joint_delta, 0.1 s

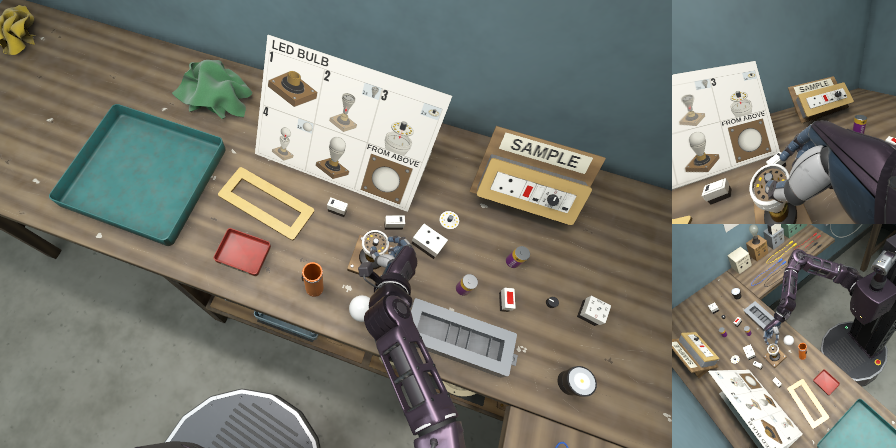R joints 121 39 -118 99 -117 38 -56, 627 -71 144, 34 67 -66, 89 -46 0, 17, tips 13 19 105, 13 61 105, 5 37 62, -8 34 56, -18 33 50. Torso joints 453. Base. Camera 302 -150 980, 34 20 -92, 53 -85 1

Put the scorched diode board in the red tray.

R467480507491453500540494t500504500i500497500m500500500r500500500l500500500 B500500500
